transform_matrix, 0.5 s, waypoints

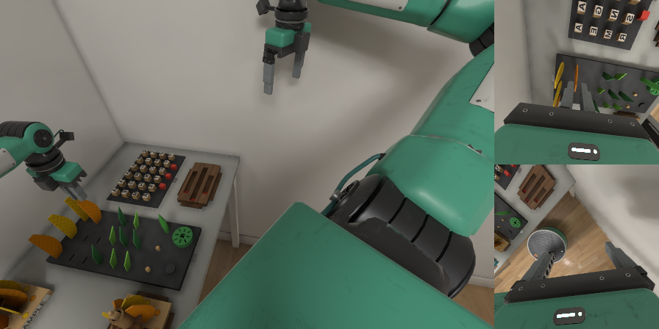R 410 -527 402, 0 0 -100, 0 -100 0, 110. L 718 -20 143, 0 0 -100, -85 -53 1, 13. Base. Camera 110 -63 654, 47 -52 -71, -74 -67 0
right matrix: 1.000 0.000 -0.002 0.410 0.000 -1.000 0.002 -0.527 -0.002 -0.002 -1.000 0.402; gripper: 0.110
left matrix: 0.531 -0.848 -0.004 0.718 -0.848 -0.531 -0.003 -0.020 0.000 0.005 -1.000 0.143; gripper: 0.013
base: 0.000 0.000 0.000

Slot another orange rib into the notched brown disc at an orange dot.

right matrix: 1.000 0.000 -0.001 0.410 0.000 -1.000 0.001 -0.527 -0.001 -0.001 -1.000 0.402
left matrix: 0.531 -0.847 -0.003 0.718 -0.847 -0.531 -0.002 -0.020 0.000 0.004 -1.000 0.119
